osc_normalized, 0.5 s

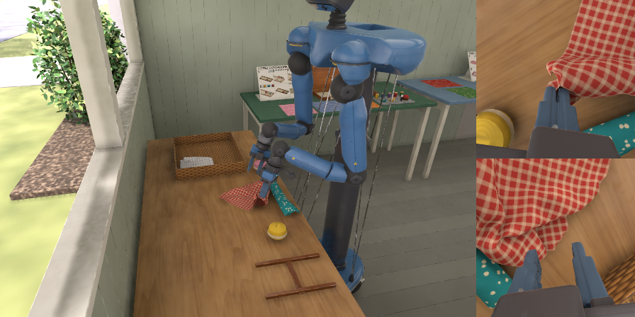R 340 -92 106, 34 0 -94, 88 -35 32, 36. L 355 124 107, 31 0 -95, -62 -76 -20, 2. Base. Camera 714 1256 929, -19 -86 -48, -97 22 -2

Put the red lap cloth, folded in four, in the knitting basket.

[0.184, -0.016, 0.183, -0.094, 0.061, 0.299, 0.17, 0.000, 0.000, 0.000, 0.000, 0.000, 0.000, 0.93, 0.000, 0.000, 0.000]
